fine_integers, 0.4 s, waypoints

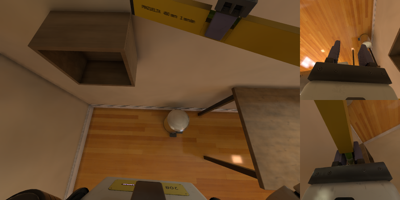R 464 -137 557, -1 0 -100, -92 39 1, 22. L 174 451 472, 0 0 -100, 92 -38 0, 50. Base. Camera 216 3 712, 36 2 -93, 6 -100 0
46394,-13692,55688,17323,-26149,-54,2186,17402,45054,47189,-26126,-17444,-24,5016,0,0,0

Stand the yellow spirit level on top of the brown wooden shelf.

46366,-13710,55798,17324,-26169,-54,47,17395,45041,47211,-26109,-17431,-4,5016,-301,10822,2268
